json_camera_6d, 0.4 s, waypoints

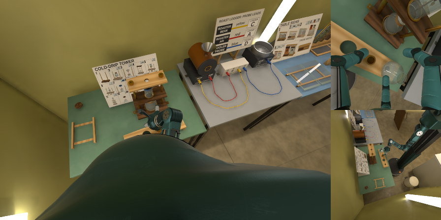R -47 45 814, -6 -7 100, 87 -49 2, 82, tips 0 -50 152, 43 25 152, -43 25 152. Base. Camera 1661, 0 -47 -88
{"arm": {"position": [-0.047, 0.045, 0.814], "rotation": [-0.488, -0.868, -0.094, 0.870, -0.492, 0.019], "gripper": 0.082, "thumb": [0.000, -0.050, 0.152], "index": [0.043, 0.025, 0.152], "middle": [-0.043, 0.025, 0.152]}, "base": [0.000, 0.000, 0.000]}

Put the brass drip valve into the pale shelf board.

{"arm": {"position": [-0.040, 0.082, 0.880], "rotation": [-0.554, -0.828, -0.088, 0.832, -0.555, -0.017], "gripper": 0.083, "thumb": [0.000, -0.050, 0.152], "index": [0.043, 0.025, 0.152], "middle": [-0.043, 0.024, 0.152]}, "base": [0.000, 0.000, 0.000]}
